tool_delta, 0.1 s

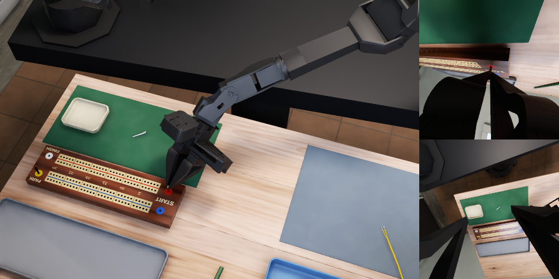R -163 638 702, -1 100 3, 96 2 -28, 66. L -97 863 477, -55 62 -56, 72 0 -70, 3. Camera 1754, -2 83 55, 100 3 0

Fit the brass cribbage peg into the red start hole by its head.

R500500500500500500500 L500500500500498499497
